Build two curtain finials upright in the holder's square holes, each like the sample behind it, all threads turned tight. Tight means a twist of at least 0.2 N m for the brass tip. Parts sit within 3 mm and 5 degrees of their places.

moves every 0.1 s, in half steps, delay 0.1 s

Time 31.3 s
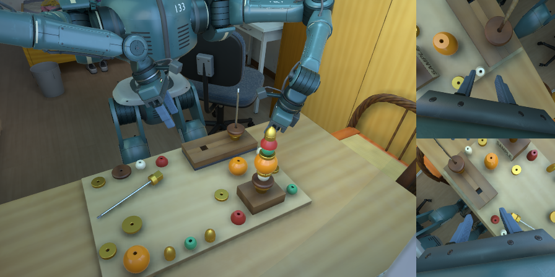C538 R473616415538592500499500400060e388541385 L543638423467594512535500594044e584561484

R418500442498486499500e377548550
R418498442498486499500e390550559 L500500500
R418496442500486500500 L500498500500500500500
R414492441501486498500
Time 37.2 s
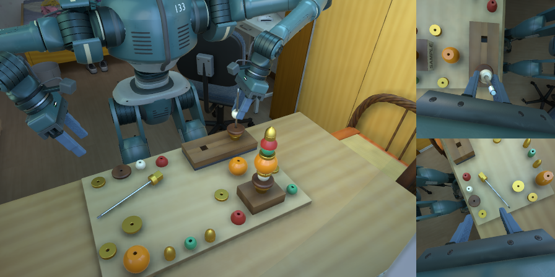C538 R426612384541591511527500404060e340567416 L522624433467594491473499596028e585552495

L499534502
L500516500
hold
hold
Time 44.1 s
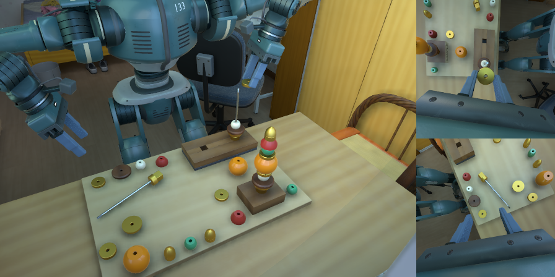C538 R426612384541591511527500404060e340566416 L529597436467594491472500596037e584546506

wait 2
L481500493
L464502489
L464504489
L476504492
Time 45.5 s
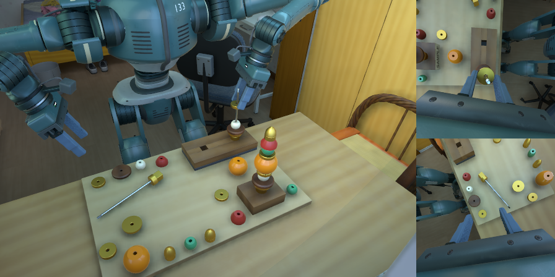C538 R426612384541591511527500404060e340567416 L522616433467594491472500596037e584548497

L502562501
L500538500
L500518500
hold
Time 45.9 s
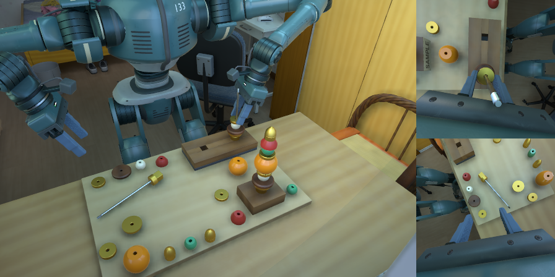C538 R426612384541591511527500404060e340566416 L522627433467594491472500596037e585553494

hold
L500500500
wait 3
R517504503500502500510 L500500500500500500511
R536510506500506500500 L502498501
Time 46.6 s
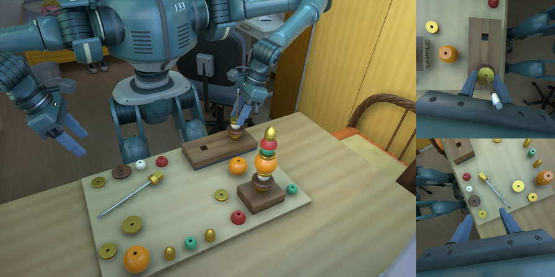C538 R427612384541591511527500404060e340567416 L522627433467594491472500596037e585553494

R563520509499512502500 L510488504
R582528512499518502500 L517476506
R598530514499522502500 L532466509500498500500
R604530515499522502500e582452422 L544462513500492500512
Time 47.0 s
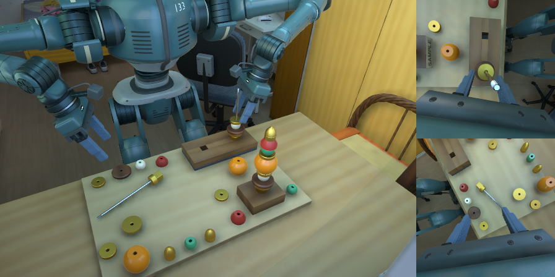C538 R441617386540591507517500401070e346561408 L524624434467594491472500596048e585553497

R603524520499522502500 L556464523499478502500
R600520525499520502500 L565468539500462504500
R599518527499520502500 L574474551498450503500
R603518524499522502500 L582478558498446503500
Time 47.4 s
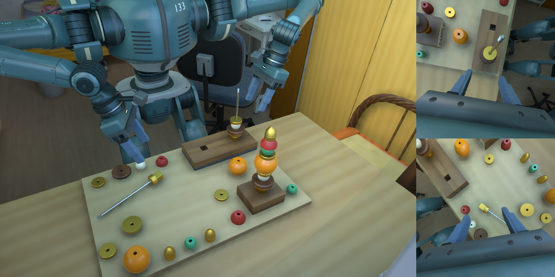C538 R462622390539592501502500400070e366552392 L537616440468593483453500588060e586556514

R606522524500522500500e632478455 L585484565497444505500
R609524526502522501500 L585490567497442505500
R610526524501524503500 L580494564496446502500e440578604
R613528523499524502500 L574494556497452501500e443568575
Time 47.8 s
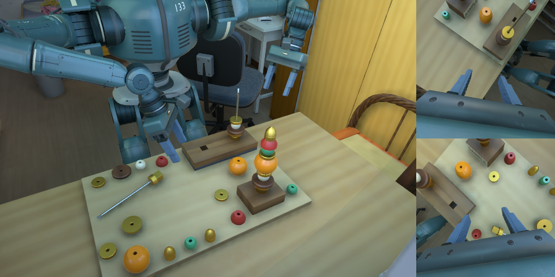C538 R485627396537593495486500401070e393548382 L555613454475591468421500562060e578571543

R611530522499524502500 L556494542499464502500
R609528521502524501500 L540494527499476502500
R603528517502522501500 L520496513500488500500
R592528515500520500500
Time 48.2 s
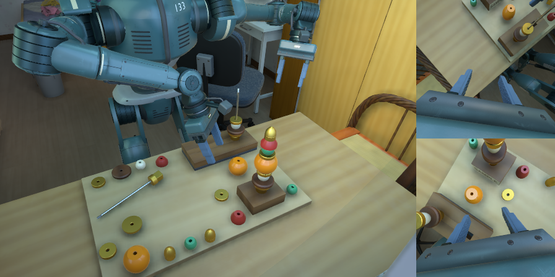C538 R509633401533594490469501405070e423551381 L565612462482590461409500541060e568582555

R569524510499516502500e577520524
R546516505500512500500e551510520
R522506502e522504509
hold
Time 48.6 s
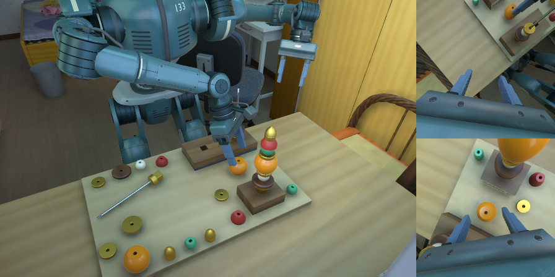C538 R522638403531594486459500409070e440556386 L566612462483591462409500541060e568582555

R499500497
hold
hold
R500500500
hold
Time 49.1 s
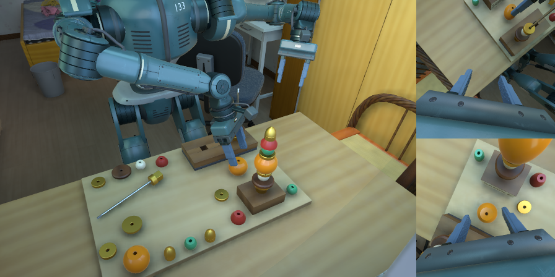C538 R522638403532594486459500409070e440556386 L566612462483591462409500541060e568582555

hold
R498512499
R498524499
R498538499
R500544500
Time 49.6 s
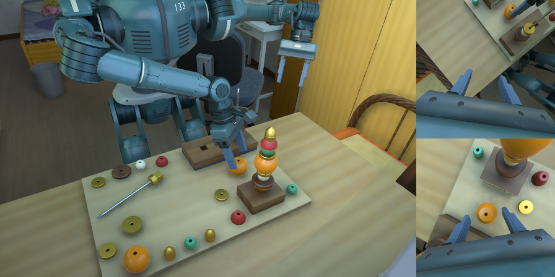C538 R522641403532594486459500409070e440558386 L566612462483591462409500541060e568582555

R500540500
R500528500500500500474
R500516500
R500506500
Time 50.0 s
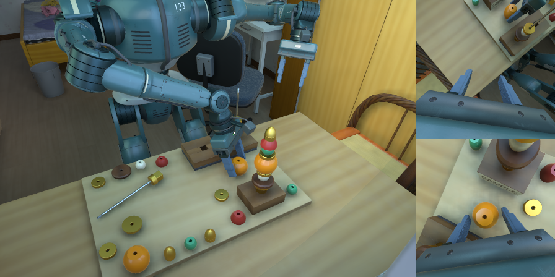C538 R522649403531594486459500409065e442563386 L566612462483591462409500541060e568582555

hold
hold
hold
hold
R500484500
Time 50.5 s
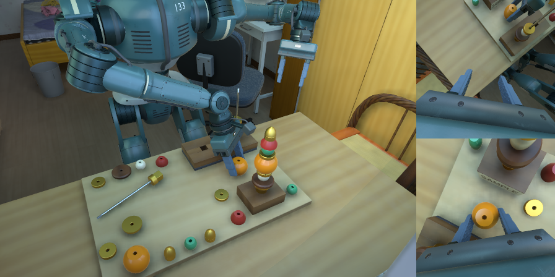C538 R522649403532594486459500409055e442563386 L566612462483591462409500541060e568582555

R499464502
R497436512500494500500
R490418524500490500500e486446500
R478406536499486502500e472432499
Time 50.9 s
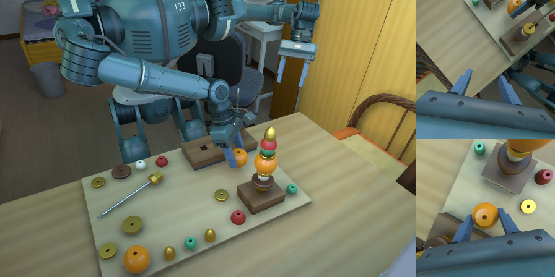C538 R521640404532594487462500408055e440559386 L566612462483591462409500541060e568582555

R466402543499482502500
R460404548500478500500
R459406554500478500500
R466408561502480501500
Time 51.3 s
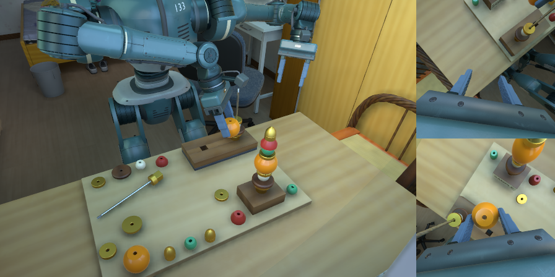C538 R514619414533594491475500403055e433546386 L566612462483591462409500541060e568582555

R477410566502480501500
R494418567500480500500
R506430565500482500500e517460525
R512448552502488501500
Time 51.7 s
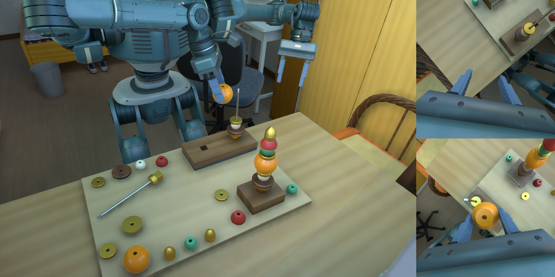C538 R510601427534594496489500401055e430536388 L566612462483591462409500541060e568582555

R509466534
R504484517500498500500
R501494506
hold
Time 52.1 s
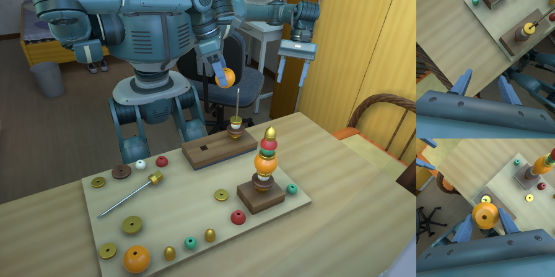C538 R512594434534594497493500400055e433531392 L566612462483591462409500541060e568582555

hold
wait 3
R525502497
R548502495
R550502496
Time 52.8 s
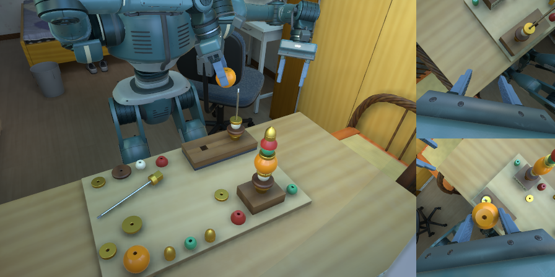C538 R514594434534594497493500400055e435532392 L565612462483591462409500541060e568582555

R534502498
R517508499
R506514499
R500530500
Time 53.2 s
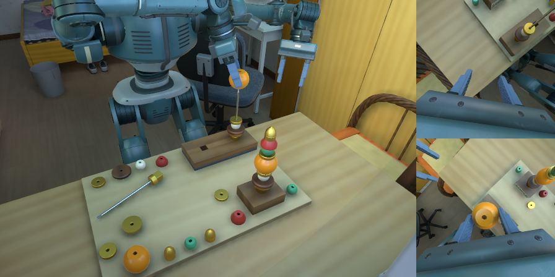C538 R522595433534594497493500400055e441533394 L566612462483591462409500541060e568582555

R500546500
R500564500
R498578499
R500582500
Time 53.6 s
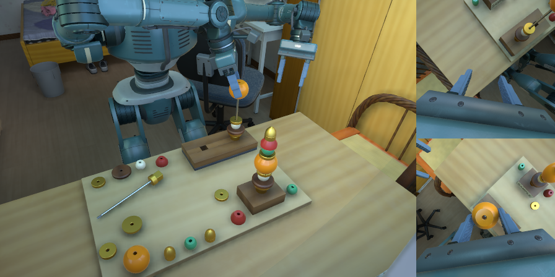C538 R522605433534594497493500400055e442537393 L566612462483591462409500541060e568582555

R500574500
R500554500
R500536500e507512500
R500518500e505502503
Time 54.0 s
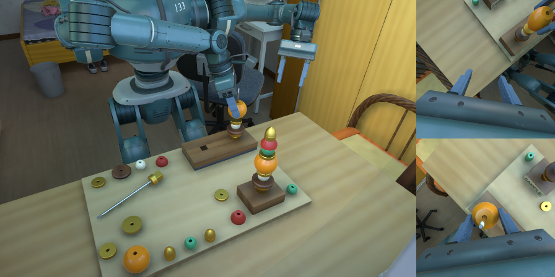C538 R522620433534594498493500400055e446545392 L566612462483591462409500541060e568582555

R500504500
L500500500
hold
R500500500500500500510
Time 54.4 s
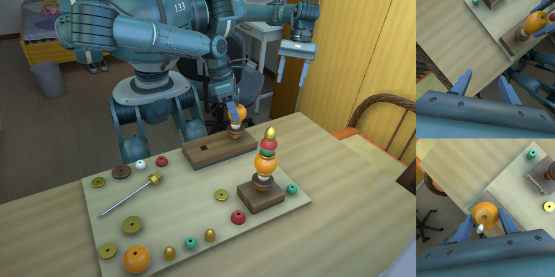C538 R522623433534594497493500400055e446545393 L566612462483591462409500541060e568582555

hold
hold
hold
R497498501
R490486501
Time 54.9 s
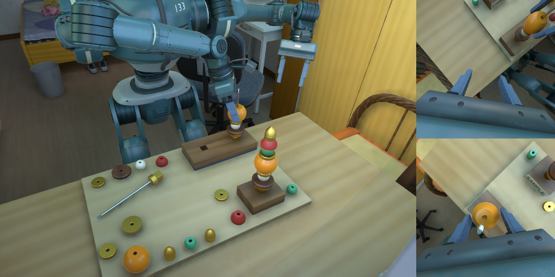C538 R522623433534594497493500400065e446545393 L566612462483591462409500541060e568582555

R478472501
R465462499
R452458494500504500488
R443466471500508500500
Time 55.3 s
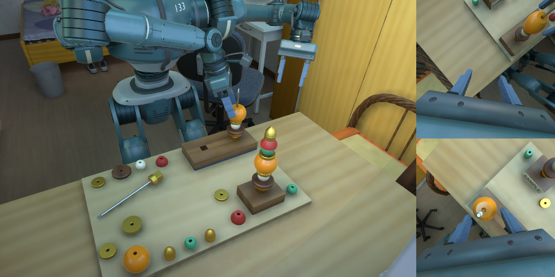C538 R517618433534594497493500400065e442542391 L566612462483591462409500541060e568582555

R442478445500512500500
R454502415500516500500
R471524395500518500500e436516474
R489542389502518501500
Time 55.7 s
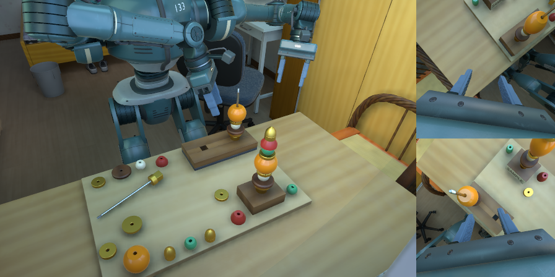C538 R506613422534594494485500401053e427539386 L566612462483591462409500541060e568582555

R501554392500518500500
R509564395499518502500
R513566400500518500500
R516566406500518500500
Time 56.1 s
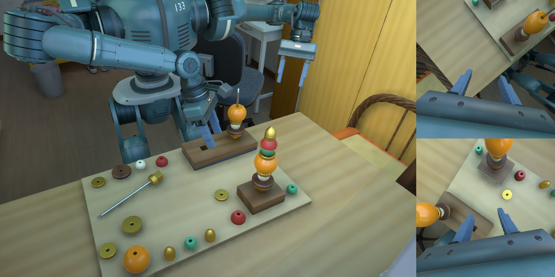C538 R505624399533594491472500404053e420547382 L566612462483591462409500541060e568582555

R516562418498516499500e515540495
R514548440498512499500e517528499
R510532461498508499500
R506516483500504500500
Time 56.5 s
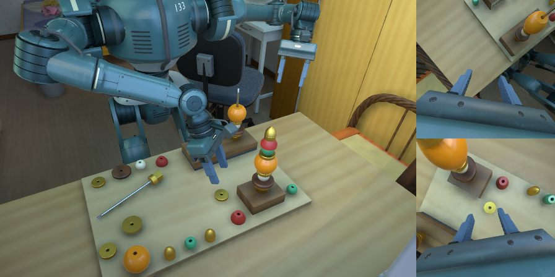C538 R508637382531594487461500408053e422556380 L566612462483591462409500541060e568582555

hold
hold
hold
hold
hold
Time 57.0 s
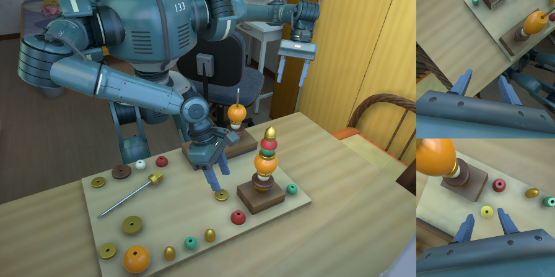C538 R509639380531594486459500409053e423558380 L566612462483591462409500541060e568582555

hold
R500512500
R500528500
R500544500
R502550501
R502546501
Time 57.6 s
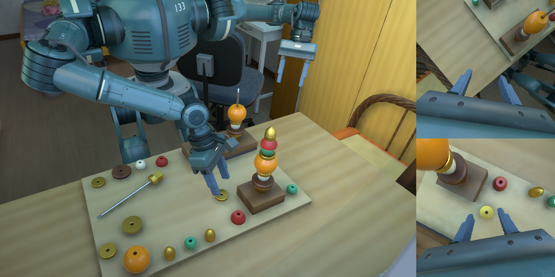C538 R509644380531594486459500409053e424561380 L566612462483591462409500541060e568582555

R500532500500500500473
R500516500
R500508500
hold
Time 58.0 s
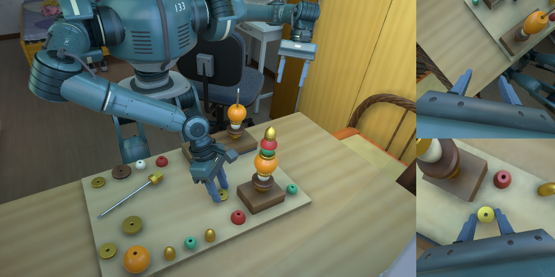C538 R509652380531594486459500409038e426565380 L566612462483591462409500541060e568582555

hold
R500486500
R500466504
R503440521498496499500
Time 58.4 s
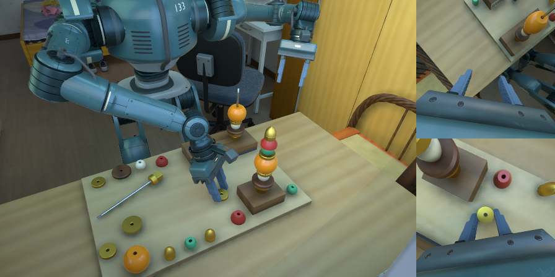C538 R509651380531594487459500409037e426565380 L566612462483591462409500541060e568582555

R505424541500492500500e495446504
R506414558500488500500
R505412571500484500500
R500416580500484500500
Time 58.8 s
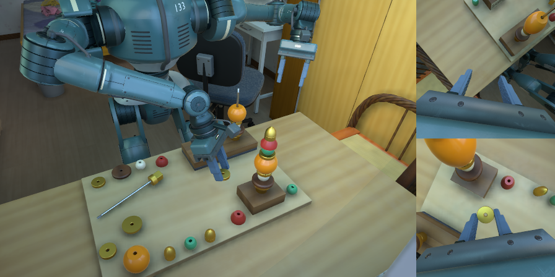C538 R510636387532594488464500407037e425555381 L566612462483591462409500541060e568582555

R497420583502484501500
R497424588502482501500
R499428592500482500500
R505432593500484500500e525452525
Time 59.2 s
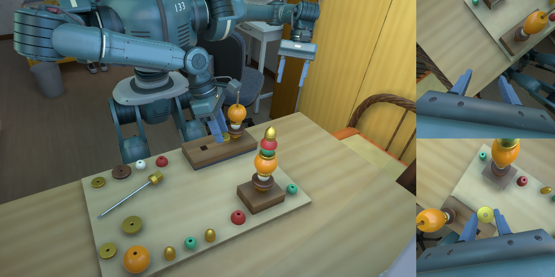C538 R510618405534594492476500403037e425544383 L566612462483591462409500541060e568582555

R511434592502484501500
R516438588501484503500
R518444577500486500500
R516456557500490500500
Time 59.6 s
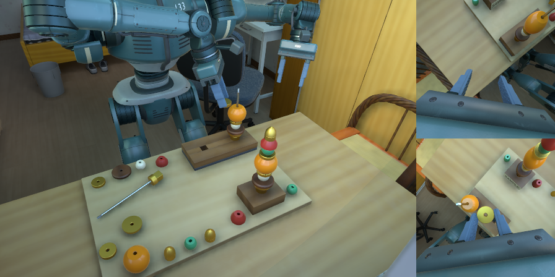C538 R512604424534594496488500401037e431535389 L566612462483591462409500541060e568582555

R510470537500494500500
R504486519
hold
hold
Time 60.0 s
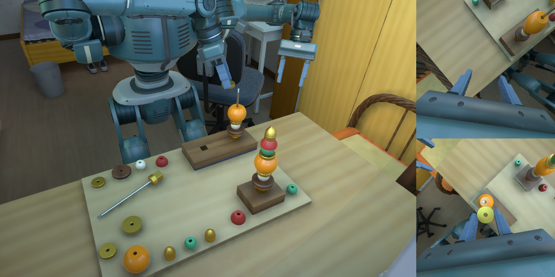C538 R514597433534594497493500400037e435531393 L566612462483591462409500541060e568582555

hold
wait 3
R520502498
R537502497
R537502497
